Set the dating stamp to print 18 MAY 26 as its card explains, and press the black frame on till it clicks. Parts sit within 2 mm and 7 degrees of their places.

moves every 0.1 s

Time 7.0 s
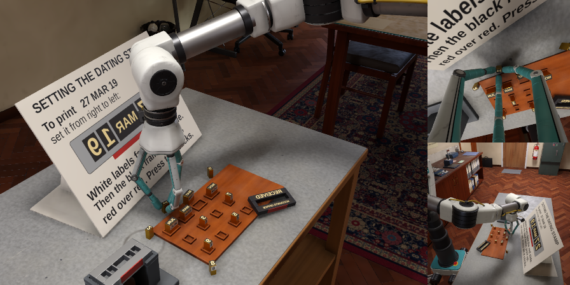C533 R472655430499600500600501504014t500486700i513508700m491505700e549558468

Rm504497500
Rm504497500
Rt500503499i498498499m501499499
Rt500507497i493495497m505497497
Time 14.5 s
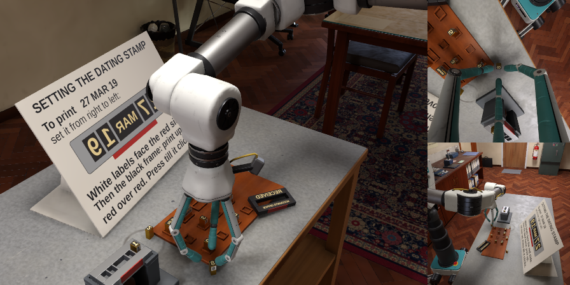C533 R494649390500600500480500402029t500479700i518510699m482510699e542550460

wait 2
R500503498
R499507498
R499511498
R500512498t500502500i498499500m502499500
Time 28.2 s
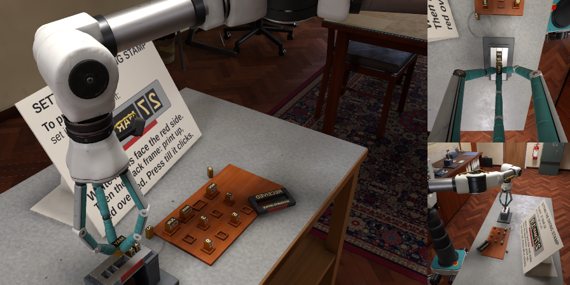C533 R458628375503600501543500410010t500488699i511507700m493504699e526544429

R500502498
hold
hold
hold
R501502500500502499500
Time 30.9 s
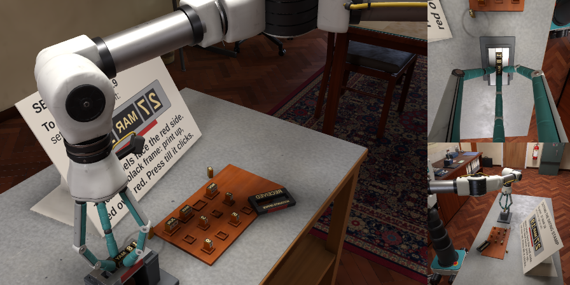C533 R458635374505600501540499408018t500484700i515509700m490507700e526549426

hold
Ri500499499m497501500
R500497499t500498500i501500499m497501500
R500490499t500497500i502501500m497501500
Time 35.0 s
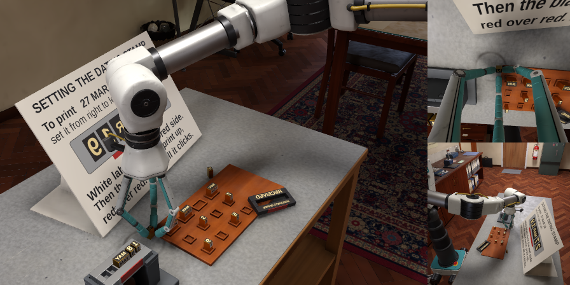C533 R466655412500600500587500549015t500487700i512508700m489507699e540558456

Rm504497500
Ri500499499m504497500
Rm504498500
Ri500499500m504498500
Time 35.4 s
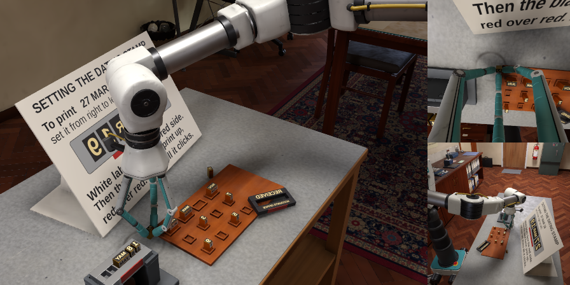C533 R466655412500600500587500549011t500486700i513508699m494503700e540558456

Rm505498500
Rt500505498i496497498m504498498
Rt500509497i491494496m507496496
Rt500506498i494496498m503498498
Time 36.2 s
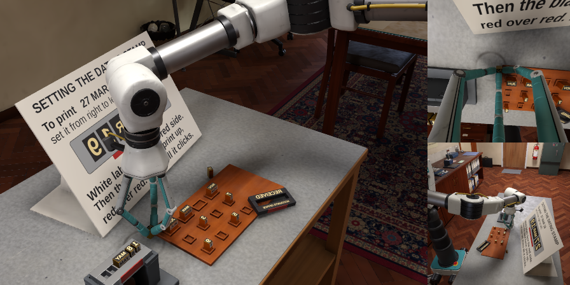C533 R466655412500600500587500549007t500488699i512508699m497502699e540558456

R499469494501507501500i494495497m504498498
R498462489501515500500
R496457479501526500500t500505498
R493455469501536500500
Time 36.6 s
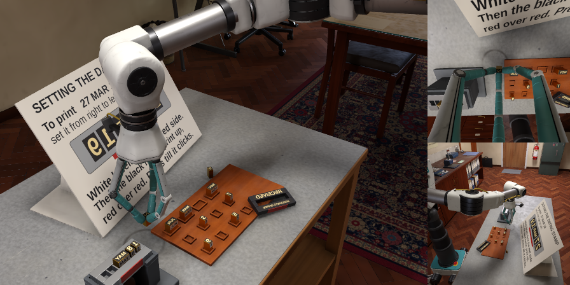C533 R465643408500600500594500533007t500488699i512508699m497502698e539553456

R491456460501544499500i494495498
R489460454501548499500t500506498i493494497m504497498
R487466451501551499500i492494497m505497498
R487470449502552499500
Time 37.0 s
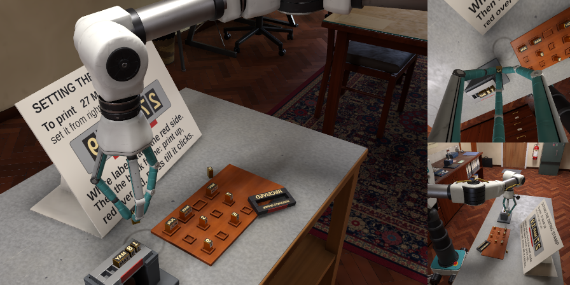C533 R462631395500600501599500483007t500488699i512508699m498502698e534547448

R487476449502553499500
R487480449502552499500
R488486451501551499500
R488492455501549499500
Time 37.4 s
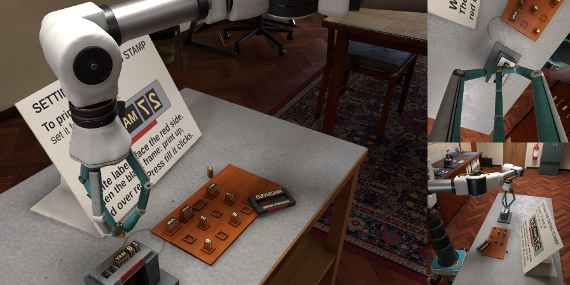C533 R457625380503600502575500434007t500488699i511508699m498502698e528544433

R491499462501544500500
R493504471501536500500
R496509481501525500500
R498511490500515500500
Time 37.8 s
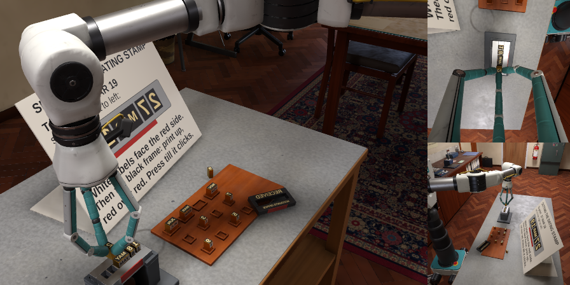C533 R455627371504600502545500411007t500488699i511508699m498502698e525545423

R500509495
hold
hold
hold
hold
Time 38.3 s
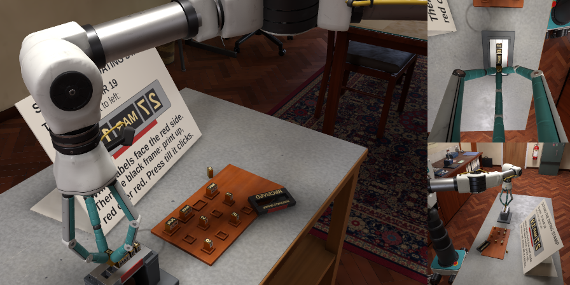C533 R455629371504600502542500409007t500488699i511508699m498502698e524546422

R500502499501499499500
R500505499501499498500
R500508498
R501508498
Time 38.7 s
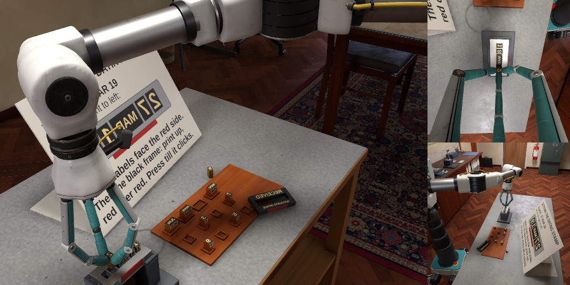C533 R455631371505600502542500409007t500488699i511508699m498502698e524547420

R501507499
R501506500
R501506500
R501506499
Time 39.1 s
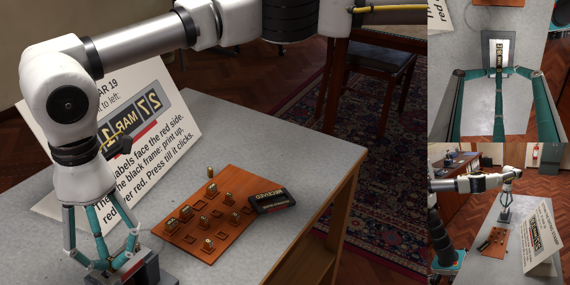C533 R455633371506600502542500409007t500488699i511508699m498502698e524549420

R501505499
R501504499
R501503499
R501503499
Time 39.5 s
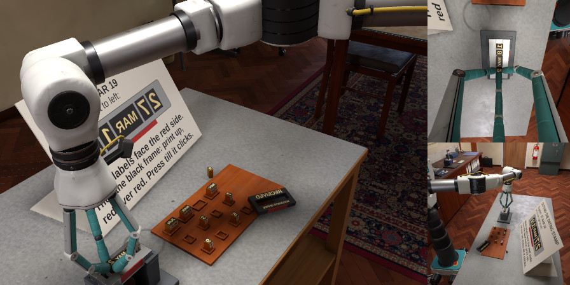C533 R455634371505600502542500409007t500488699i511508699m498502698e524550420

hold
hold
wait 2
Rt500503499i496496498m502499499
Rt500501500i500500501m500500501
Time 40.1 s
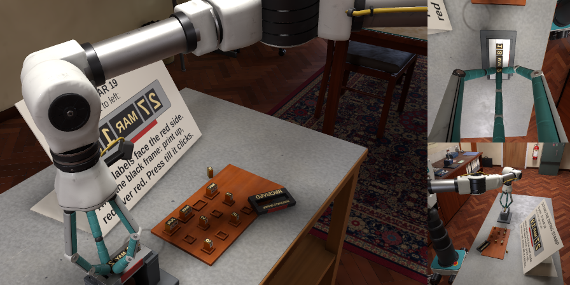C533 R455635371505600502542500409007t500488699i512508699m497502698e524550420

Rt500499500i501501500m499501500
Rt500498500i501501500m499501500
Rt500497500i502501499m498501499
Rt500497500i502501500m497501500
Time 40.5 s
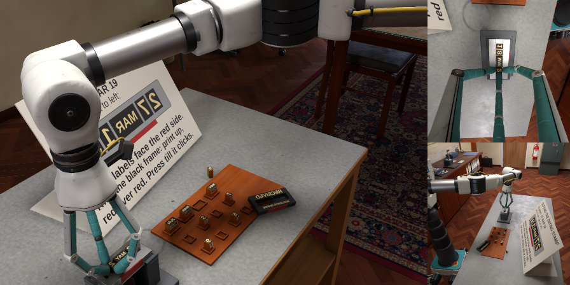C533 R455635371505600502542500409011t500486699i513509699m496503698e524550420

Rt500497500i503501500m495503500
Ri502500500m491505501
Ri500499500m492505501
Ri500499500m494503501
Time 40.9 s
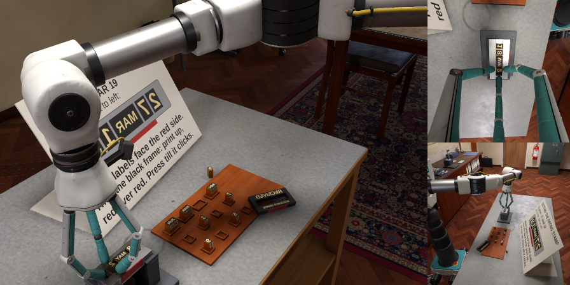C533 R455635371505600502542500409021t500483699i516510699m488508699e524550420

R500495499t500496500i502501500m495503500
R501486500m496502500
R502481503500495500500
R505481509500487500500
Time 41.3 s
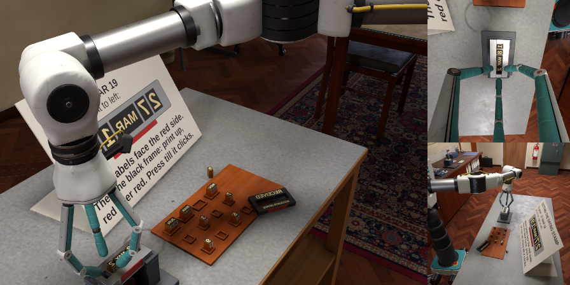C533 R455632371505600502543500410029t500479699i518511699m483510699e524549420

R510485520500477500500
R517489533500466501500
R522493546499458501500e515487554
R526495555499454501500e521488562
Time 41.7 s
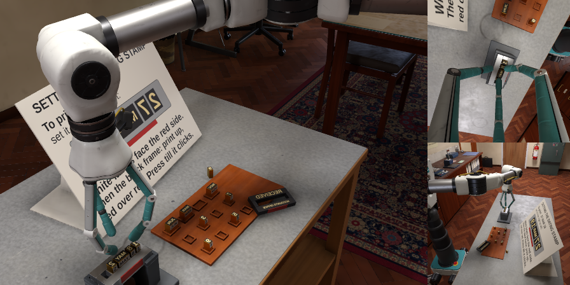C533 R460629382503600504573500431029t500479699i518511699m482510699e527545431

R528498560499452501500e526493565
R531501562499452500500e530496564
R531503564499452500500e533501562
R530504565499452500500e536501559
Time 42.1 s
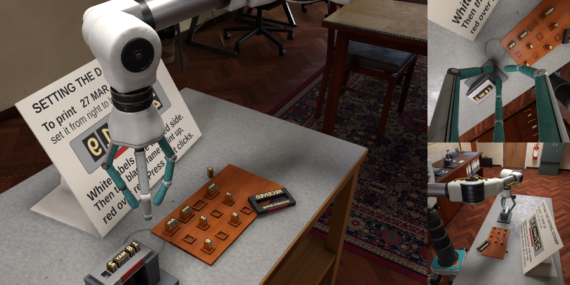C533 R467629399501600504595500469029t500479699i518511699m482510699e536543451

R531506565499452500500
R530507565499452500500
R530509565499453500500
R530510565500453500500
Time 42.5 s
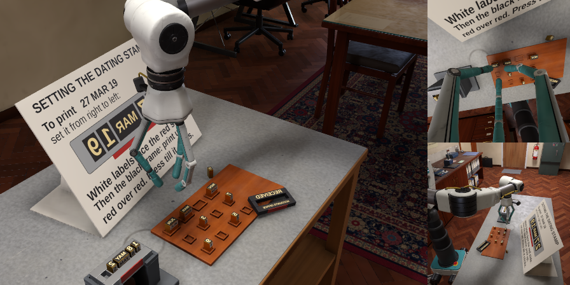C533 R478632422499600502597500526029t500479699i518511699m482510699e549543469

R530512565500453500500
R530512564500452500500
R529514563499452499500
R529516562499452499500
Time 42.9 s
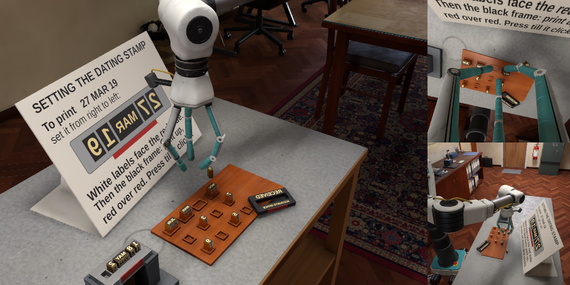C533 R485635439498600501576501565029t500479699i518511699m482510699e563546481

R527518558500453499500e540508525
R524520553500455499500e535507520
R520520543500459499500
R516521533500465499500
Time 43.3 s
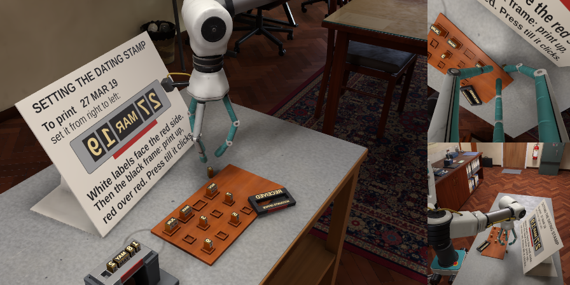C533 R493641456499600500537500593029t500479699i518511699m482510699e575548488

R511520522500474500500
R506520512
R503515505
hold
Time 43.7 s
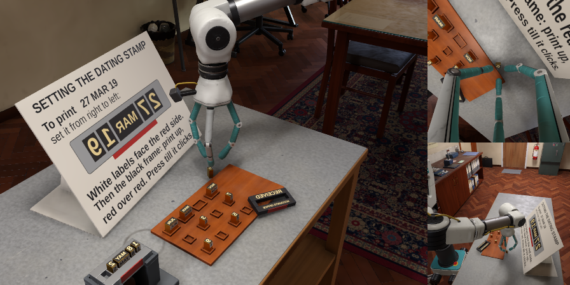C533 R496648462500600499515501599029t500479699i518511699m482510699e578551490

R501504499
hold
hold
hold
R501503498
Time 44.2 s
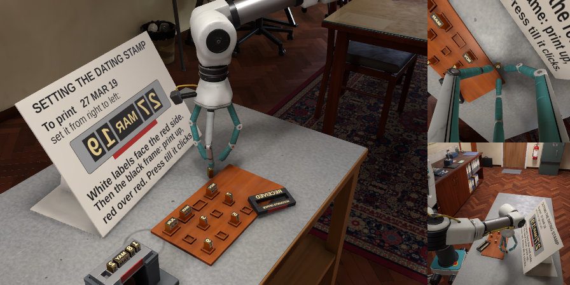C533 R496649462500600500515501599029t500479699i518511699m482510699e578551490

R501507497
R501510497
R500511498t500502500i499499500m502499500
R500511498i497498499m503498499
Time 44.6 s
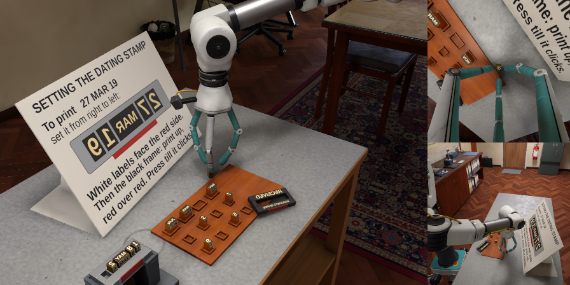C533 R496652462500600500515501599029t500479699i518511699m483510699e577553489

R500509498t500506499i492495498m508495498
R500507498t500499500i500500501m500499500
Rt500503499i497498499m504498499
R501502499t500499501i503502502m496502502
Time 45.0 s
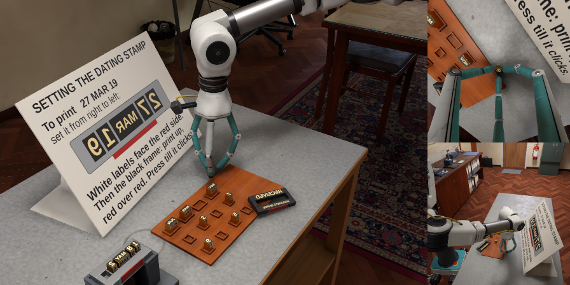C533 R496655462500600500515501599021t500482699i514508699m487507698e577554489

R501500499t500500501i502501501
Rt500500501i500500501m500500501
Rt500504500i496497500m504498500
Rt500505500
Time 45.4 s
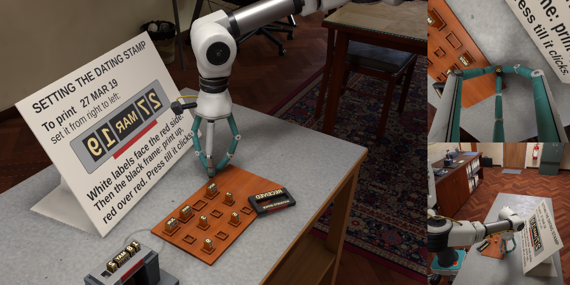C533 R496655462500600500515501599017t500485699i513507700m488507699e577554489

Rt500505500i496497500m504498500
Rt500499500i499500500m504498500
Rt500499500m504498500
Rm504498500
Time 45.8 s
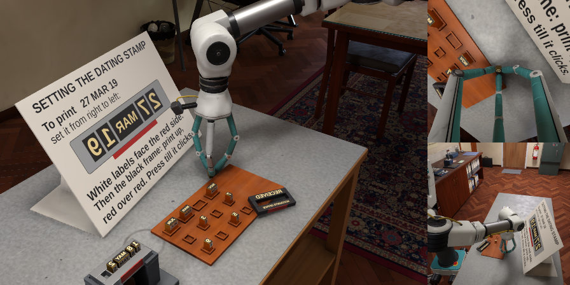C533 R496655462500600500515501599013t500484700i512507700m492505699e577554489

Ri500499500m504498500
Rm504497500
Rt500501500i499499500m501499500
Rt500506498i493496497m504497497
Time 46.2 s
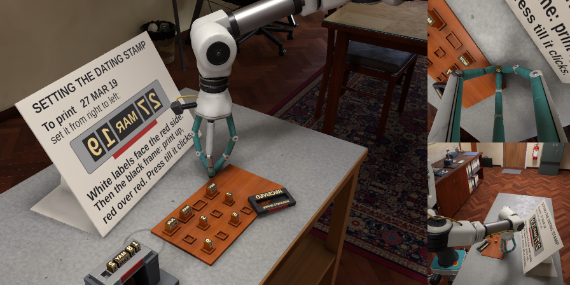C533 R496655462500600500515501599010t500485700i512507700m496502699e577554489

Rt500508497i490494496m507496496
hold
Ri492493497m506497498
hold
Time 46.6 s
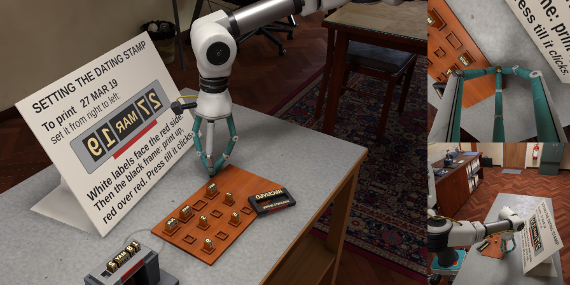C533 R496655462500600500515501599007t500487699i510507699m497501698e577554489

hold
R500490498
R499480497500501500500
R497471492500507500500
